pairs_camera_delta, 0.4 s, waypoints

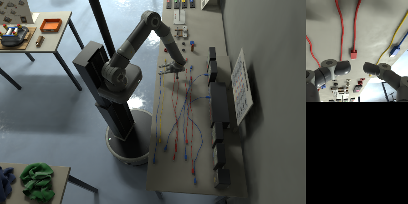R 185 -272 1827, -4 8 100, -100 -1 -4, 21, tips 0 -23 158, 30 125 156, 0 21 160, -30 124 158. Base. Camera 1507, -8 -51 -86

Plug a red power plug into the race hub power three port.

position x=-3 y=+1 z=+8 rotation rx=+0.0 ry=-0.9 rz=-0.9 grip=+1 thumb thumb_x=+0 thumb_y=+0 thumb_z=+0 index index_x=+0 index_y=+1 index_z=+0 middle middle_x=+0 middle_y=+0 middle_z=+0 ring ring_x=+0 ring_y=+1 ring_z=-1 | base forward=+0 left=+0 turn_left=+0.0
